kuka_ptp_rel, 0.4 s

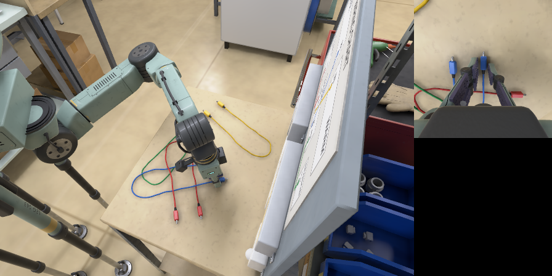R joints -31 101 78 113 -95 -95 -80, 660 -201 22, 18 -1 -98, -6 -100 0, 20. Torso joints 619. Base. Camera 569 -545 716, 12 58 -81, 96 -26 -4

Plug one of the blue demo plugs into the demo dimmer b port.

GRIP(0.1)
